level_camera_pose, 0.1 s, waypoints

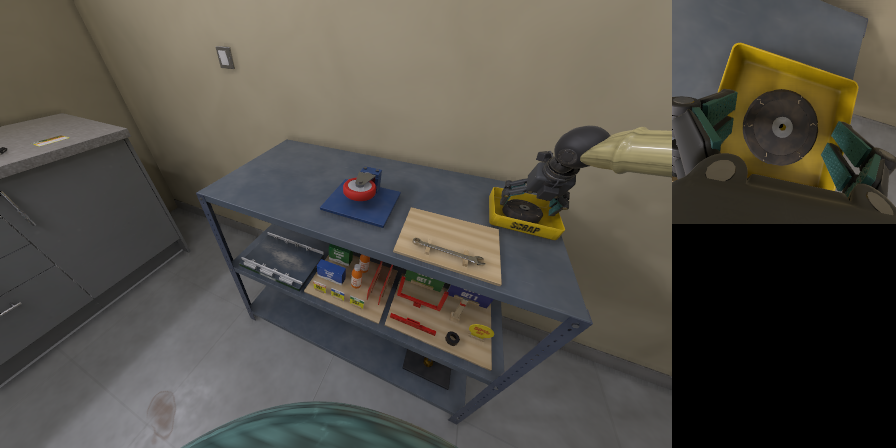R 567 418 592, 18 91 38, 90 0 -43, 112. Camera 466, 0 64 77, 100 0 0
R642604398518591538590500457112

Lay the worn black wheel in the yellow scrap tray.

R639590392517591538591500458112
